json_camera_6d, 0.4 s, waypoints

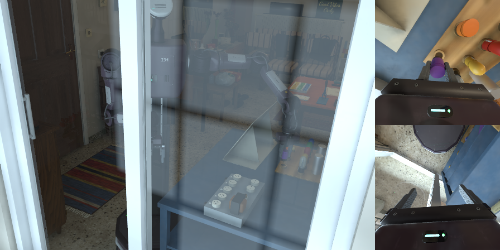R -178 165 1678, -4 91 40, 99 -1 12, 110. L 507 155 1859, -4 92 40, 99 -1 12, 33. Base. Camera 961, 3 -91 -40
{"right": {"position": [-0.178, 0.165, 1.678], "rotation": [-0.112, -0.406, 0.907, 0.993, -0.012, 0.118], "gripper": 0.110}, "left": {"position": [0.507, 0.155, 1.859], "rotation": [-0.111, -0.403, 0.908, 0.993, -0.011, 0.117], "gripper": 0.033}, "base": [0.000, 0.000, 0.000]}

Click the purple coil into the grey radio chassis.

{"right": {"position": [-0.179, 0.165, 1.677], "rotation": [-0.112, -0.406, 0.907, 0.993, -0.013, 0.117], "gripper": 0.110}, "left": {"position": [0.460, 0.143, 1.790], "rotation": [-0.112, -0.405, 0.907, 0.993, -0.012, 0.117], "gripper": 0.000}, "base": [0.000, 0.000, 0.000]}
